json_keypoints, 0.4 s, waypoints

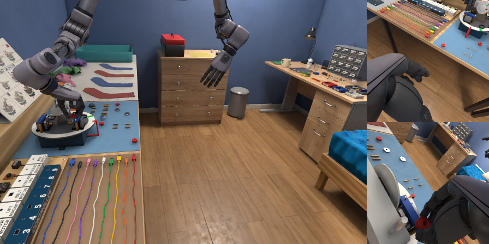R 323 -387 150, -2 3 -100, -49 87 4, 16, tips 15 27 125, 22 60 125, 5 57 126, -12 43 56, -28 40 51. L 180 211 269, -53 -26 -81, -77 55 32, 96, tips 15 12 123, 26 -105 124, 5 -106 125, -16 -106 122, -40 -102 103. Base. Camera 1215 -127 568, -87 19 -46, 19 98 5
{"right": {"points": [325.5, -391.6, 270.1, 332.2, -403.2, 149.4, 314.4, -371.6, 150.9], "thumb": [14.9, 27.3, 125.2], "index": [21.6, 60.1, 125.3], "middle": [5.0, 57.1, 125.6], "ring": [-11.8, 43.4, 55.5], "little": [-27.7, 40.0, 50.6]}, "left": {"points": [243.2, 242.3, 365.4, 135.3, 242.7, 287.3, 224.5, 178.7, 249.8], "thumb": [15.0, 12.0, 123.1], "index": [25.9, -105.4, 124.4], "middle": [5.0, -106.2, 125.3], "ring": [-16.1, -106.3, 121.7], "little": [-39.7, -102.0, 103.2]}, "base": [0.0, 0.0, 0.000]}

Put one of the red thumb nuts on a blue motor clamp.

{"right": {"points": [328.5, -384.2, 270.1, 330.5, -389.6, 149.8, 320.1, -371.5, 150.6], "thumb": [16.0, 41.7, 120.9], "index": [20.6, 53.0, 123.1], "middle": [5.0, 50.1, 122.6], "ring": [-11.6, 43.5, 55.5], "little": [-27.4, 39.5, 50.9]}, "base": [0.0, -0.1, 0.000]}
